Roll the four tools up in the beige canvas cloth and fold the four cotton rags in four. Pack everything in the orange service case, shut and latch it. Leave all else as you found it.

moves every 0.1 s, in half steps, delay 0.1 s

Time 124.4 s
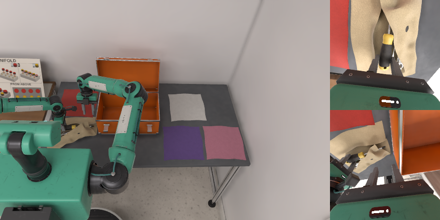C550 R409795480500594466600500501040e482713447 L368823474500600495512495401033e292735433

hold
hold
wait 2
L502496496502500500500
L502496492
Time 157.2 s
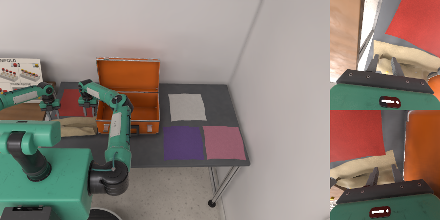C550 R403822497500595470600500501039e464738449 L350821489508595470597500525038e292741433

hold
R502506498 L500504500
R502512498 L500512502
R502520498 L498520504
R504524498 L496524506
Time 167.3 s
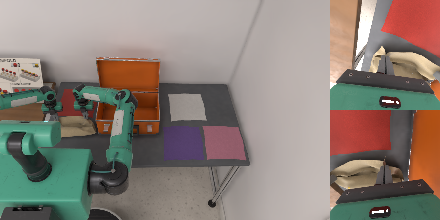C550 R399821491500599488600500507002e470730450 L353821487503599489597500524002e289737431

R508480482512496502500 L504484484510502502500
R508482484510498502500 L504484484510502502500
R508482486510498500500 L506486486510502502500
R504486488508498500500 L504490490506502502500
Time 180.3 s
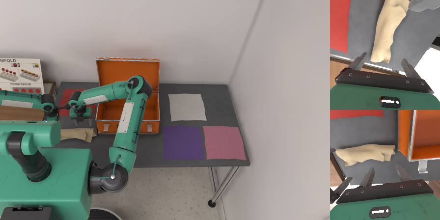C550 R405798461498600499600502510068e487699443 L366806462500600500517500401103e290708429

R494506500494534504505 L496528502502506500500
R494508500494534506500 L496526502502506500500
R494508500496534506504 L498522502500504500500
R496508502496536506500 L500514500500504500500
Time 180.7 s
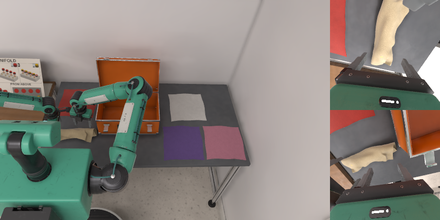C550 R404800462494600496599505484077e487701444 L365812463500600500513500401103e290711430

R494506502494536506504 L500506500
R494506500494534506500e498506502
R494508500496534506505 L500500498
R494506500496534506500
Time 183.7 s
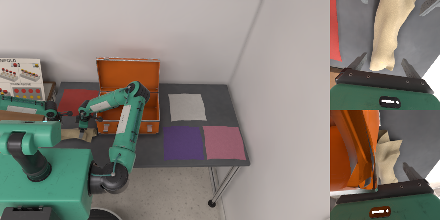C550 R395822467469595496512500401102e483712447 L365821464500600500511500401103e291719432

R498538496e502550506 L500540498
R500526498 L502526498
R500514498 L502514498
R500506498
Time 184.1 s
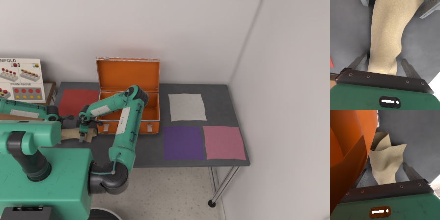C550 R395830466469595496512500401102e482720448 L365830464500600500511500401103e292725433

R500500498
L502498498
hold
R502498498500502500493 L502498498500500500493
hold
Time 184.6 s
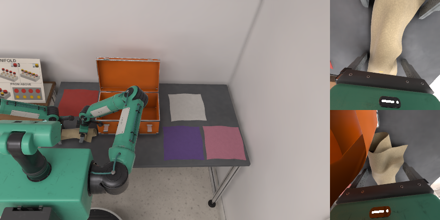C550 R394831466469595496512500401102e482721448 L365831464500600500511500401103e292726433

R500498498502500500493 L500498498500500500493
R500498498502500500497 L500498498500500500496
R502498496500500500500
hold
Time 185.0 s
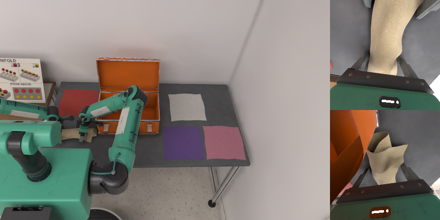C550 R394831466469595497512501401092e482721448 L365831464500600500511500401092e292726433

hold
R500498498500500500493 L502498498500500502493
hold
R502498498500500500496 L500498498500500500496
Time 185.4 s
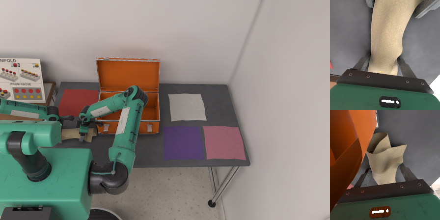C550 R394831466469595497512501401085e482721448 L365831464500600500511500401085e292726433

L500498498
hold
hold
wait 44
R500498498500500500493 L502498498500500500493
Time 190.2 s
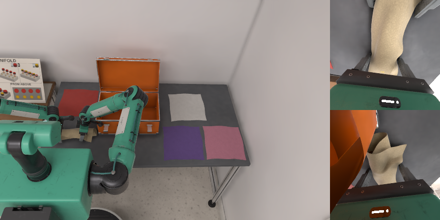C550 R395831466469595497512500401081e482721448 L365831464500600500511500401081e292726433

hold
R500498498500500500495 L500498496500500500493
L500498496502500500494
hold
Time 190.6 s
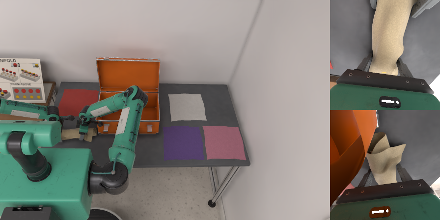C550 R394831466469595497512500401069e482721448 L365831464500600500511500401073e292726433

hold
hold
R502500498500500500493 L500498498500500500493
hold
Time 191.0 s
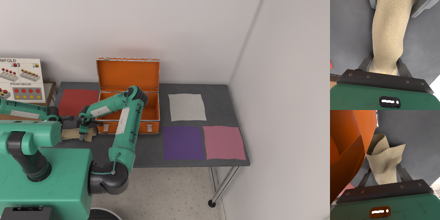C550 R394831466469595497512500401069e482721448 L365831464500600500511501401070e292726433

R502498498502500500497 L502498498500500500493
hold
R500498496
hold
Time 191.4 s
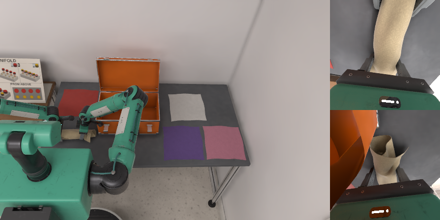C550 R394831466469595497512501401059e482721448 L365831464500600501512501401062e292726433

R502498498500500500493 L500498498498500500493
hold
R502498498500500500497 L500500498500502502493
hold
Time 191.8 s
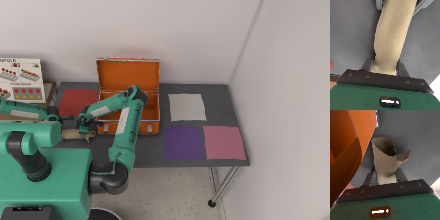C550 R394831466469595497512501401052e482721448 L365831464500600500512500401059e292726433

L500498496500500500500
hold
R500498498500500500493 L500498498500500500493
hold
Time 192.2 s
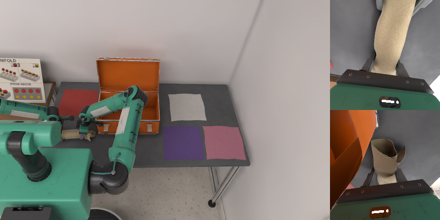C550 R394831466469595497512501401050e482721448 L365831464500600500512500401057e292726433

R502498498500500500493
L500498496
L500498496498500500492
hold
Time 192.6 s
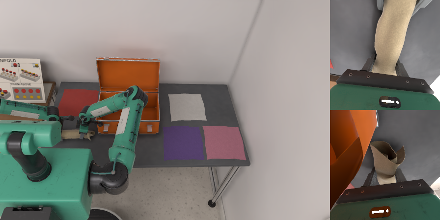C550 R394831466469595497512501401048e482721448 L365831464500600501512501401056e292726433

hold
hold
hold
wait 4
R502500498500500500490 L500496498500502500490
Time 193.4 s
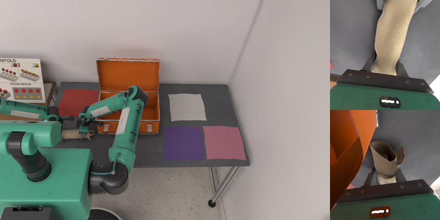C550 R394831466469595497512501401048e482721448 L365831464500600500512500401055e292726433

R502496498 L500494498
R502490498500500500490 L500488498
R502486498500500500490 L500482498
R502484496500500498490 L500476498500500500490
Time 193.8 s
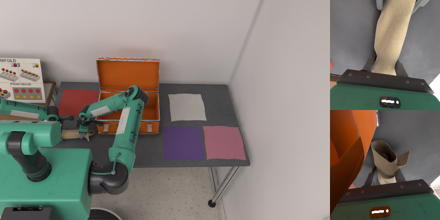C550 R394830466468595497512501401043e483720448 L365830464500600500511500401053e292726433

R500478498500500498490 L502474500500500500490
R500472498500500500490 L502472500500500500490
R500472498500502500490 L502472496500500500490
R502476496500502500490 L502476496500500500490
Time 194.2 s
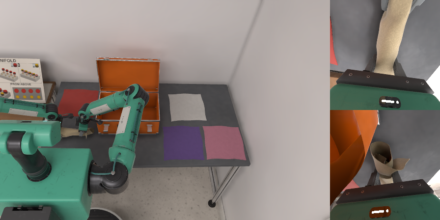C550 R394825466469595497513501401033e484717448 L364825464500600500511500401045e291723432

R502480498500500500490 L502480498500500500490
R502486500 L502484498502500502490
R500490498 L502488498
L502492498
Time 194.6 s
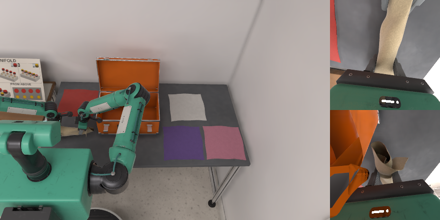C550 R395822466470595497512501401032e485715447 L365822464500600500512500401044e290721431

hold
L502496498500500500500
hold
hold
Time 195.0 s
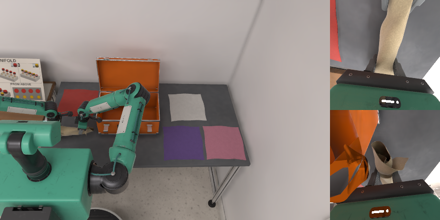C550 R395821466470595497512501401032e484714447 L365821464500600500512500401044e290721431

hold
hold
hold
hold
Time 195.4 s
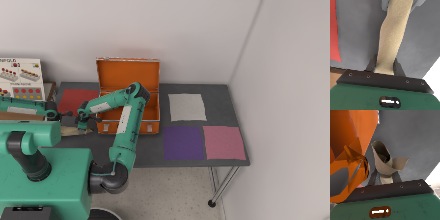C550 R395821466470595497512501401032e484714447 L365821464500600500512500401043e290721431

hold
hold
hold
hold
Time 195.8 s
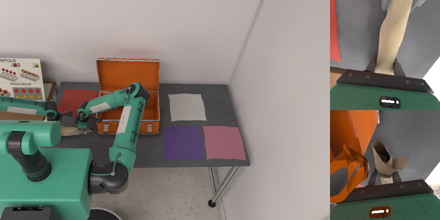C550 R394821466470595497512501401032e484714447 L365821464500600500512500401043e290721431

hold
hold
hold
L500494498500500500490
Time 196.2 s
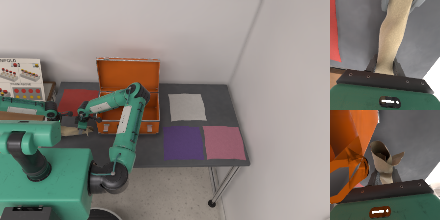C550 R394821466469595497512501401032e485714447 L365821464500600500511500401042e290721431

hold
hold
L502496498
R502498498500500500490 L500498498502500500490
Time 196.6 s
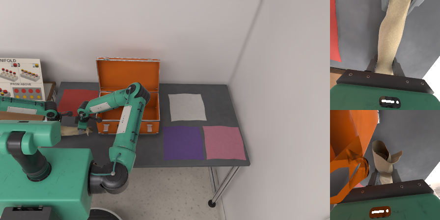C550 R394821466469595497512501401024e484714447 L365821464500600500511500401035e290721431

R502498498500500500490 L502496498502500500490
R502498496500500500491 L502496498500500500490e508496504
R502498496498500500493
R502498496498500502493
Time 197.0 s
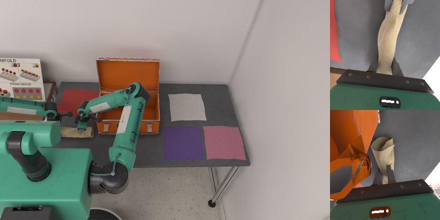C550 R394821466469595497512501401013e485714447 L365821464500600500510500401035e290720432

R502500496500500502494
R502500496500500500494
R500498496
hold
